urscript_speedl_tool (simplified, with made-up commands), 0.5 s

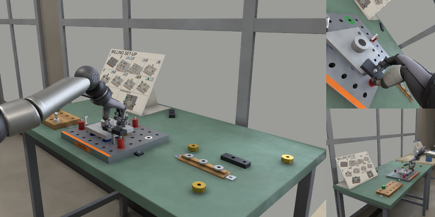R -157 336 930, -1 100 0, 70 1 71, 23, tips 11 22 104, 20 58 106, 6 58 106, -8 36 47. Base. Camera 421, 0 28 96, 100 0 0

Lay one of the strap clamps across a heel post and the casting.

speedl(in_tool([-0.001, -0.001, 0.025, 0.00, 0.00, 0.00]), a=5)
rq_move(228)
set_thumb([0.000, 0.000, 0.000])
set_index([0.000, -0.002, -0.001])
set_middle([0.000, 0.000, 0.000])
set_ring([0.000, 0.000, 0.000])
set_base([0.000, 0.000, 0.000])
